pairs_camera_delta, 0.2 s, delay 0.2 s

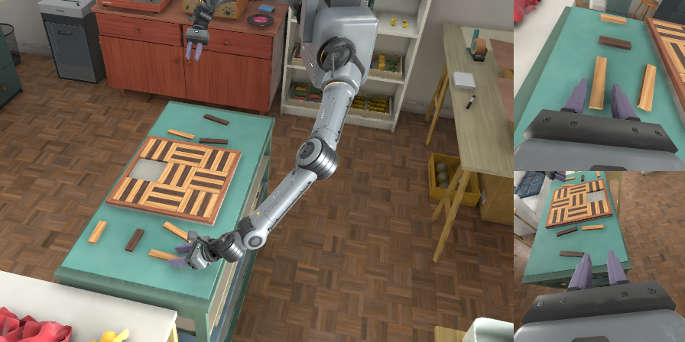R -281 -497 2059, -20 96 -22, -97 -18 14, 29. L -252 269 1491, -83 22 51, 27 -64 72, 44. Base. Camera 1234, 4 -74 -67

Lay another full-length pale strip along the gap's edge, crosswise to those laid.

R: position x=+0 y=+0 z=+0 | L: position x=+0 y=-2 z=-2 rotation rx=+0.0 ry=-0.1 rz=+0.0 grip=-26 | base forward=+0 left=+0 turn_left=+0.0
